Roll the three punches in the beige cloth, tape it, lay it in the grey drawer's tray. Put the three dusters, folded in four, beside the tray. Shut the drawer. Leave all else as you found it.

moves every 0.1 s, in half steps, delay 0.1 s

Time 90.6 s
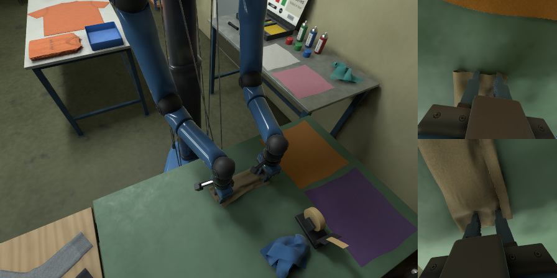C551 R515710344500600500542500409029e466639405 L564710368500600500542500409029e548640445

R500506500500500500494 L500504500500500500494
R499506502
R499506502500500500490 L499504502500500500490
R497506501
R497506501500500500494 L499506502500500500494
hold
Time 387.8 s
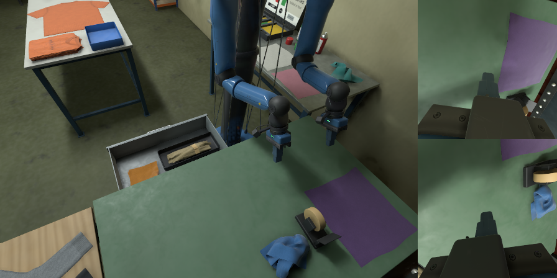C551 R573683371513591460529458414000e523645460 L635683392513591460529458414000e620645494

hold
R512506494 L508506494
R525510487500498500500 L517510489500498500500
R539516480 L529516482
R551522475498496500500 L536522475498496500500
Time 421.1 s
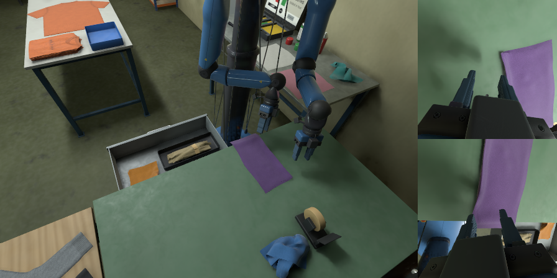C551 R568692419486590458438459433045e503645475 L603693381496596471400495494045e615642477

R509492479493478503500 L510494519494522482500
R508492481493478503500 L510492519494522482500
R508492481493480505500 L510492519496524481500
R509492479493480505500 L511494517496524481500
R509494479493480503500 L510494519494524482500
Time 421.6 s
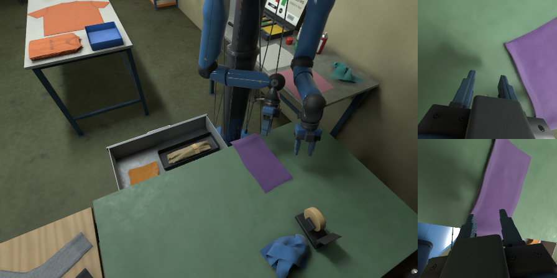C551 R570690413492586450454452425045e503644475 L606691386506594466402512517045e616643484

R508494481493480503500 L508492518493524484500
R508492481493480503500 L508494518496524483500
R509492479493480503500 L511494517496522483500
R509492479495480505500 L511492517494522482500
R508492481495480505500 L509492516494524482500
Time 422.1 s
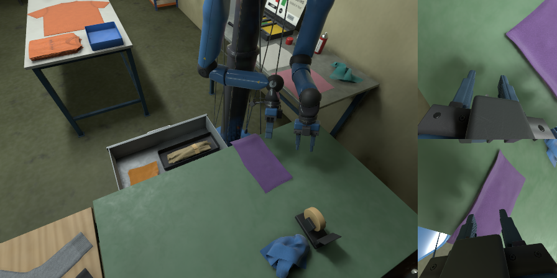C551 R572688407499583445471447421045e502644476 L609689391513590459412529537045e617645492

R510492482493480503500 L509492516494524482500
R510494482493478503500 L510494519494524482500
R510494482493478503500 L508492518496524483500
R508492481493480503500 L508492518496524483500
R509492479493480503500 L509492516494524482500
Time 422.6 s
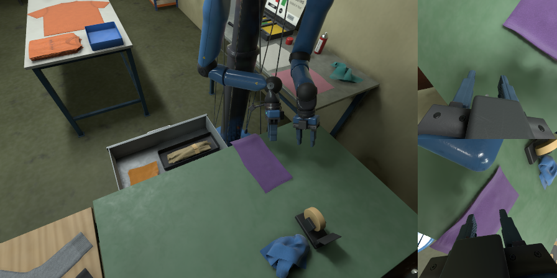C551 R575686402508580441489442420045e502644478 L611687396517586451429545554045e618646501

R511492480493480503500 L509492516494522482500
R510492482493480505500 L508492518494522482500
R510492482493480505500 L508492518496524483500
R510492482493480503500 L508494518496524483500
R508492481493480503500 L509492516494524482500
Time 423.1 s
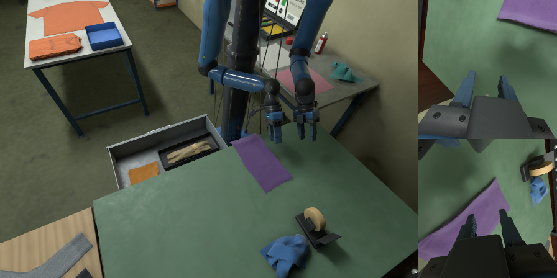C551 R578684397517577438506437423045e502644479 L614685400519580443451558565045e620645511

R508492481493480503500 L509492516494524482500
R508494483495482503500 L507492516495520485500
R507496489495486503500 L504496511496514489500
R504496493498492502500 L503496507497508493500
hold
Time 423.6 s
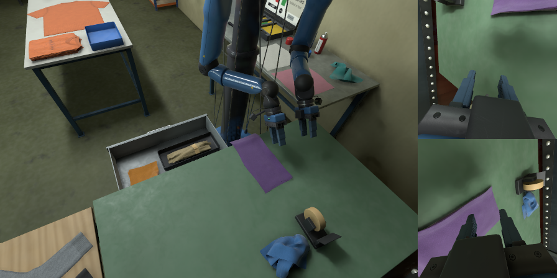C551 R580683393525574438520433428045e504644480 L615683404518574436471567569045e622644519

L500500500500502500500
hold
hold
hold
B496499501
B485497504
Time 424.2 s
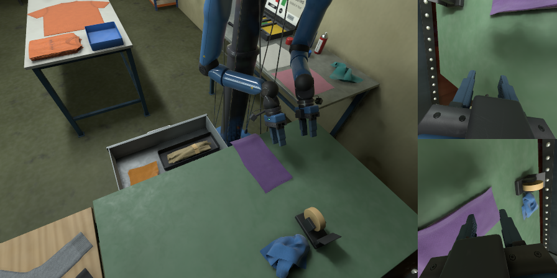C551 R580683392525574438520433428045e504644480 L616683405518574435473567569045e623644520

R500500502 B471494508
R496496507498500500500 B459491512
B449488515
B443487516
B441486517
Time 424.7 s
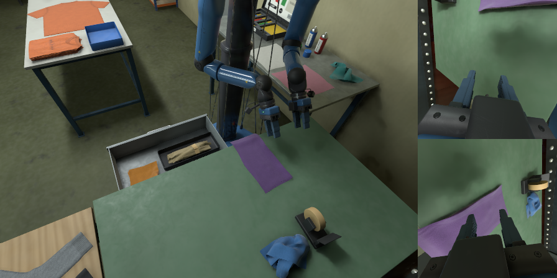C551 R575683407527574439523433429045e496644492 L610683420520574436470567568045e613644537

B444487516
B450488515
B459491512
B471493509
B484496505
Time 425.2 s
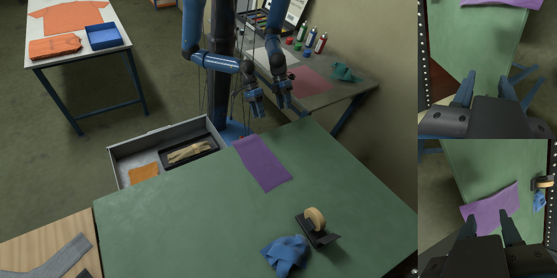C551 R564683434531574440527433431045e480644514 L598683450524574437466567566045e595644565

B495497502
B498492500
B496482500
B492471500
B489463500
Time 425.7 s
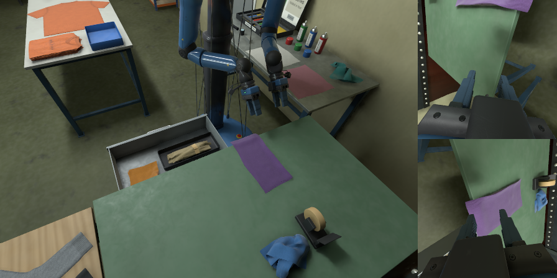C551 R560683436531574441528433431045e474644516 L595684452524574438465567566045e588644568

B487459499
B487457499
B488458500
B490462500
B492469500
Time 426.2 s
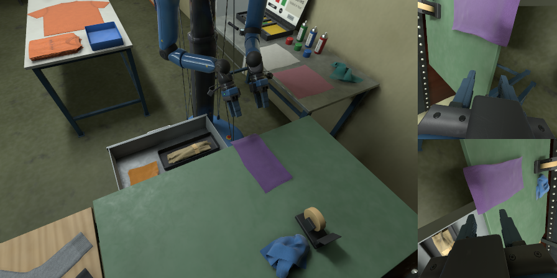C551 R535683434531574441527433431045e451644513 L569683449525574437466567566045e566644565

B494478500
B497487500
hold
hold
hold
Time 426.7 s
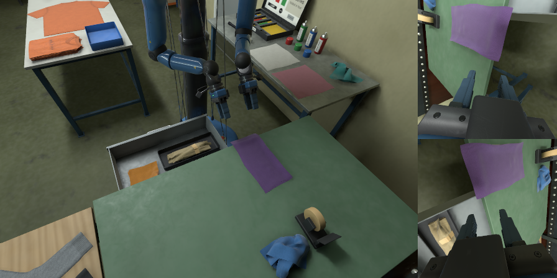C551 R524683431532574441527433431045e440644510 L558683447525574437466567566045e555644563

hold
hold
hold
hold
hold
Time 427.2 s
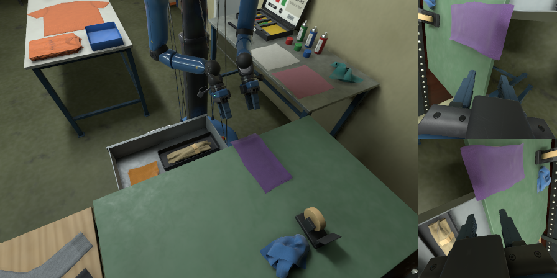C551 R525683431531574441527433431045e441644511 L560683447524574437466567566045e555644563

hold
hold
R503508497496500499500 L501508496496500499500
R506520494491500495503 L499518491491500495503
R509532492487500494500 L500530487487498494500
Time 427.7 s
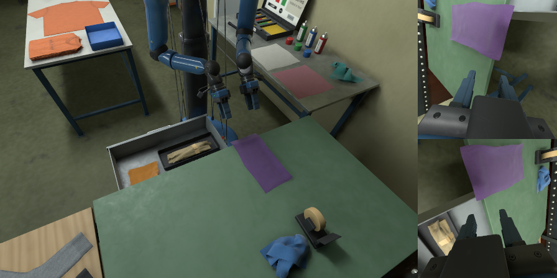C551 R526684431531573440527432432045e441644511 L560684447524573437466568565045e555644563

R512536489484502492504 L501538484484498492505
R515540488482502492500 L502540482482500492500
R515542486482500492506 L502540482482500492500
R515542488482500492500 L502540482482498492500
R513540487482500492500 L501540484482498492503
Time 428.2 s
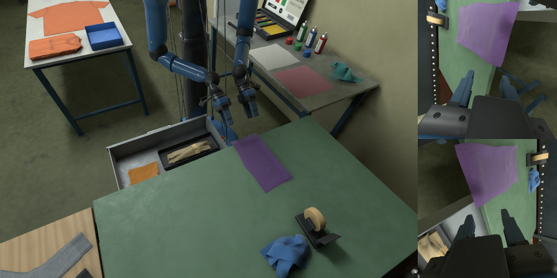C551 R529694428535561429521421443051e440644510 L560694442530561427471579554050e556644563

R513540487482500492500 L499540483482500492500
R514540490482500492503 L499540483482500492500
R513542487484502492500 L504540482484498492500
R511542485485502493500 L506542483485498493500
R510540482487500494500 L506540481487500494500
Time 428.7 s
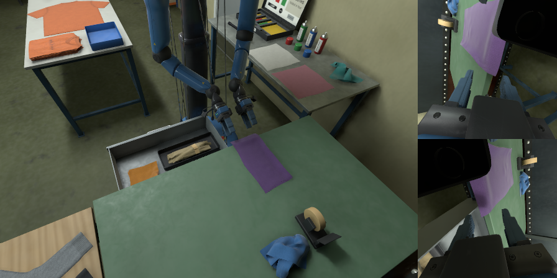C551 R533705424539545420515411457054e446645506 L560705437535545418477589539053e555645556

R511536478489500494500 L509536478489500494500
R515522467 L515522469
R518506460 L519508462
R516500463500500500500 L518500466
R513500475 L513500475
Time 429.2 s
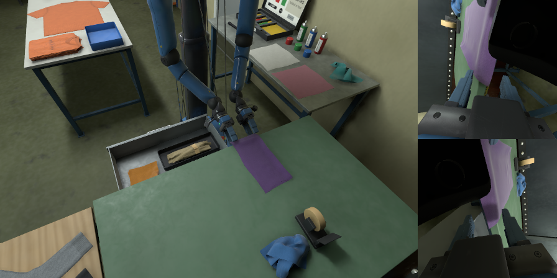C551 R536713417540538417511407464054e456646500 L563713429537537415480593532053e553646545

R506500487 L506500487
hold
hold
hold
R499496502500500500497 L500494500
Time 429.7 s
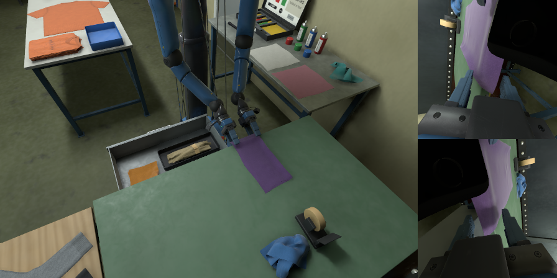C551 R538713413540538417512407464054e459646498 L565713426537538415480592532053e552646541

R499492502500500500496 L501492498500500500497
R497490501 L500492500
R497490501 L500492500
R497490501 L499490502498500499500
R499490502501500498489 L499490502497500501489
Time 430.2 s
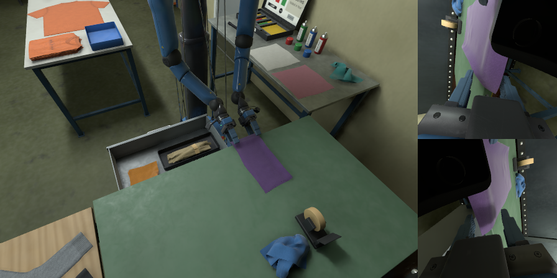C551 R538711413540538417512407464050e458646499 L565711426537538415480592532050e552646542

R499492504 L497492501
R499492504498500499493 L497492501500500500493
R499492504 L499492504
R499492504500500500500 L499492504
hold
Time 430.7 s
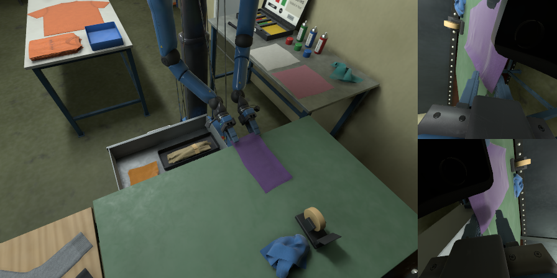C551 R537709414541537416511407464032e456646500 L565709427537537415480593532032e553646544

hold
hold
R500496500500500500492 L500498500500500500492
R500494500500500500485 L499494502500500500485
R500494500 L499494502
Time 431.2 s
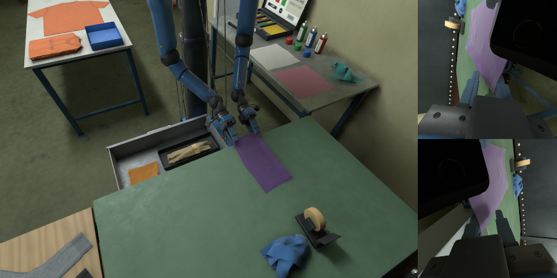C551 R537708414541537417511407464032e455646501 L565708427537537415480593532032e553646545

R501494498500500500478 L500494500500500500478
R501496496 L501494498
R501498496500500500490 L501498498500500500481
R500502500 L501502498
R499506502 L498506499
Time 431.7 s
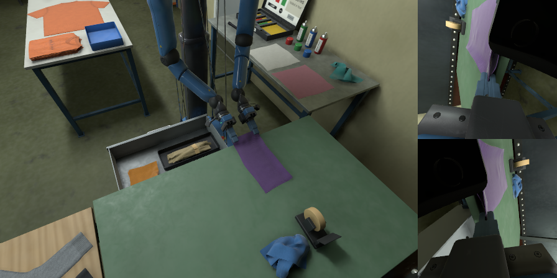C551 R538707414541537417511407464003e455646501 L565707427537537415480593532003e553646546

hold
hold
hold
R501492498503500503500 L503492499504498501500
R501480496509500505500 L503482497509500503500
R503470492513500506500 L504470495515500507500
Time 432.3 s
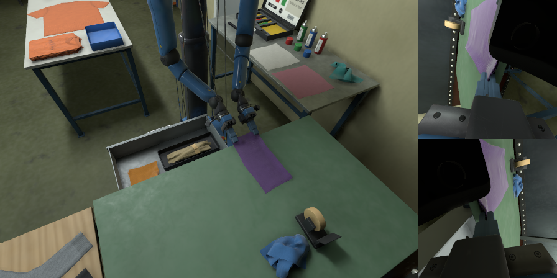C551 R538707414540538417512408463003e455646501 L565707426537538415479592533003e553646545

R504462493516500508500 L505462491516500508500
R505458491518498508500 L504458489516502508500
R505458491516498508500 L503458491516502508500
R505458491515498507500 L503458491515500505500
R506456489513500506500 L504456489513500504500
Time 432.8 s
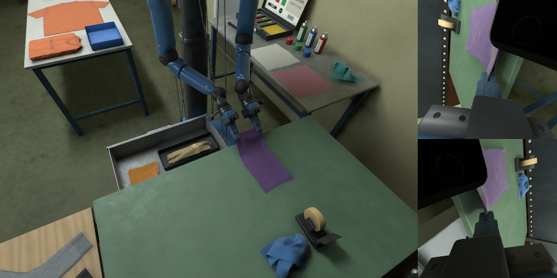C551 R539697412538552424518415450003e454646502 L566697424533552422474585546003e553646547

R506456489511500506500 L506456489511502506500
R505456491509500505500 L505456491509502505500
R505458491509498505500 L503458491509500505500
R505458491511498506500 L503456491511500504500
R504456489511500506500 L505456491511500504500
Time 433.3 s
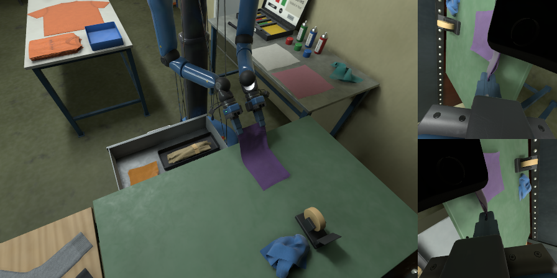C551 R540685409536562430522422442003e456646500 L567685422530562427470579554003e553646544

R504456489509500505500 L506456489511500506500
R506456489509500505500 L506458489511500506500
R505456491511500504500 L506456489509500505500
R503456492509500503500 L504456493509500503500
R502456494509500505500 L502454494509500503500
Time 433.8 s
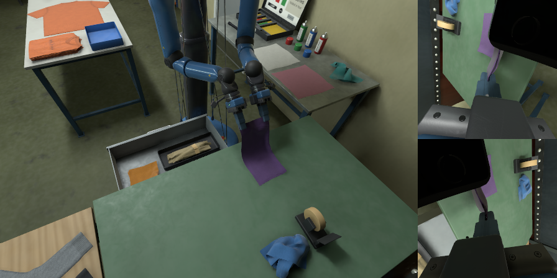C551 R541673406533570437526429435003e462645495 L568674419527570434467571562003e553645537

R502454494507500504500 L501454496507500504500
R501454496507500504500 L503454497507500504500
R501454498508500503500 L503454497506500502500
R501452498506500502500 L501454498506500502500
R501454496505500504500 L501454498508500503500
